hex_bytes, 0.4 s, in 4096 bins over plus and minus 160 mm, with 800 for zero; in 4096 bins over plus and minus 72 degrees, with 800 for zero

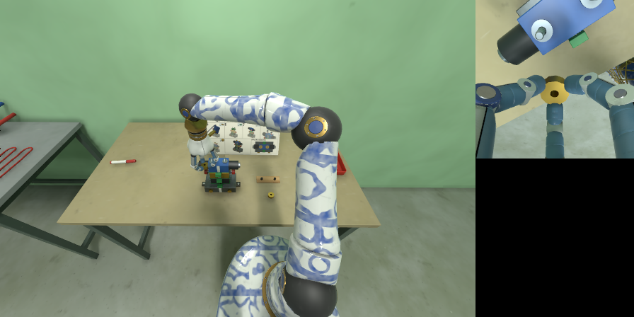R -130 512 428, -1 100 0, 44 1 -90, 22, tips 0 -19 146, 16 10 146, -16 9 146. Base. Head 0 48. Camera 732, 0 74 67, 100 0 0

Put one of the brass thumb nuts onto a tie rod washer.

9DD6807257FC7F75A8F3B800800800800800800800800800800800800800800
